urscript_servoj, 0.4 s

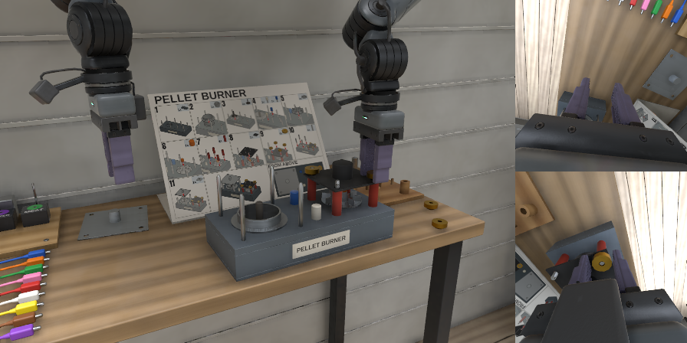R joints 71 36 -127 127 -57 -40 -87, 210 -174 128, 0 0 -100, -99 15 0, 37. L joints 81 63 -122 132 -61 -29 70, 258 279 187, 0 0 -100, 99 12 0, 36. Torso joints 662. Base. Camera -367 312 373, 88 -37 -31, -40 -92 -3
servoj([1.2441, 0.6220, -2.2087, 2.2161, -1.0018, -0.6948, -1.5137]) # right
rq_move(154) # right
servoj([1.4116, 1.0913, -2.1276, 2.3052, -1.0597, -0.5044, 1.2214]) # left
rq_move(157) # left
set_torso([0.662])
set_base([0.000, 0.000, 0.0000])

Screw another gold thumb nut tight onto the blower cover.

servoj([1.2453, 0.6247, -2.2102, 2.2160, -0.9973, -0.6929, -2.4700]) # right
rq_move(203) # right
servoj([1.4108, 1.0908, -2.1276, 2.3045, -1.0588, -0.5047, 1.2211]) # left
